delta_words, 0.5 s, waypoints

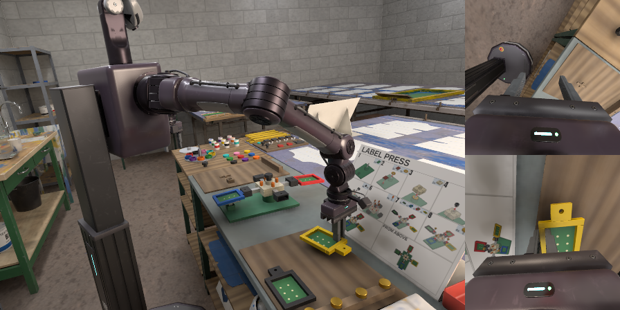R 277 529 785, 1 100 0, -82 0 -57, 11. L -326 363 1395, 0 100 0, 70 0 72, 70. Base. Camera 575, -3 29 96, 100 9 0

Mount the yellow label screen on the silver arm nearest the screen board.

R left 46 up 18 away 52 ccw 53 close 11 L right 0 tipaway 0 open 1 B500500500
